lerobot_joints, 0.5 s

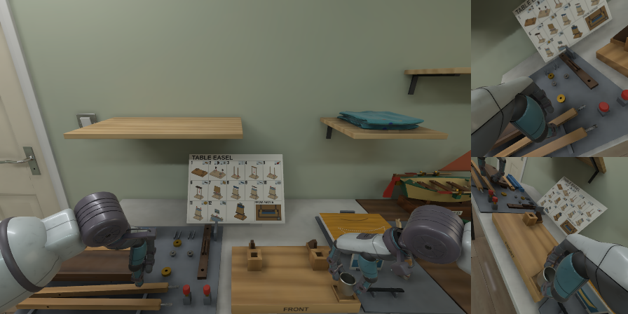R joints 85 72 -61 118 70 -55 16, 670 -296 890, 0 1 -100, 86 51 1, 30, tips 21 31 153, 33 82 155, 8 81 155. L joints 86 58 -58 117 52 -84 55, 694 256 885, -15 0 -99, -99 -4 15, 26, tips 21 -35 154, 30 -81 155, 6 -81 155. Torso joints 398. Base. Head 0 20. Camera 242 0 1389, 94 0 -34, 0 -100 0
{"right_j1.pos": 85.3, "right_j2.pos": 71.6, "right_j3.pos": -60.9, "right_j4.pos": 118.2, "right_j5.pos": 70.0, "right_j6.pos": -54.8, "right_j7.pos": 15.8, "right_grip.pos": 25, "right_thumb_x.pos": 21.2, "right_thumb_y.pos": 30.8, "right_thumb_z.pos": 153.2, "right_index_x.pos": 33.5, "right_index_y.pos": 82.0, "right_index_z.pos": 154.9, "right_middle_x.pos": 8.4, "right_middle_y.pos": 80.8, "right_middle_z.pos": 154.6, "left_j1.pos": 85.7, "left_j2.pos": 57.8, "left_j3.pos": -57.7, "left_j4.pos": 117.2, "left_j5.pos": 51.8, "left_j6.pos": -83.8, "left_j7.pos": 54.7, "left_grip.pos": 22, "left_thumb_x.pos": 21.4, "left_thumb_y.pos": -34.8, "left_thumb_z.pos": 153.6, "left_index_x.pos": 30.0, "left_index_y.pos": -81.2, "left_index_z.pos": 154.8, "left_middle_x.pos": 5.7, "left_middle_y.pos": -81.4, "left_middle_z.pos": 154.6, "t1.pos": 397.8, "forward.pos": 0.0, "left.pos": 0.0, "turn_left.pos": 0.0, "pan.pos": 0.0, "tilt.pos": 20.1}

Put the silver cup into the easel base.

{"right_j1.pos": 83.8, "right_j2.pos": 71.6, "right_j3.pos": -61.2, "right_j4.pos": 117.9, "right_j5.pos": 68.7, "right_j6.pos": -52.6, "right_j7.pos": 15.8, "right_grip.pos": 13, "right_thumb_x.pos": 24.2, "right_thumb_y.pos": 53.4, "right_thumb_z.pos": 147.2, "right_index_x.pos": 31.8, "right_index_y.pos": 69.7, "right_index_z.pos": 151.9, "right_middle_x.pos": 8.1, "right_middle_y.pos": 71.8, "right_middle_z.pos": 151.5, "left_j1.pos": 85.7, "left_j2.pos": 57.8, "left_j3.pos": -57.7, "left_j4.pos": 117.2, "left_j5.pos": 51.8, "left_j6.pos": -83.8, "left_j7.pos": 54.7, "left_grip.pos": 22, "left_thumb_x.pos": 21.5, "left_thumb_y.pos": -34.7, "left_thumb_z.pos": 153.6, "left_index_x.pos": 30.1, "left_index_y.pos": -81.2, "left_index_z.pos": 154.9, "left_middle_x.pos": 5.9, "left_middle_y.pos": -80.9, "left_middle_z.pos": 154.7, "t1.pos": 397.8, "forward.pos": 0.0, "left.pos": 0.0, "turn_left.pos": 0.0, "pan.pos": -0.1, "tilt.pos": 20.1}
